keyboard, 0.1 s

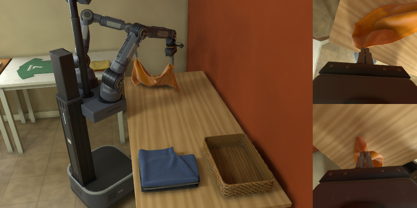R 95 859 2072, 6 100 2, -42 5 -91, 4. L -181 848 2215, 19 98 -6, 50 -15 -85, 2. Base. Camera 1111, -1 50 86, 100 3 0

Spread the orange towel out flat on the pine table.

R> a4 r10 s6 i1 e2 x4 L> a3 r10 w7 k1 q1 x1
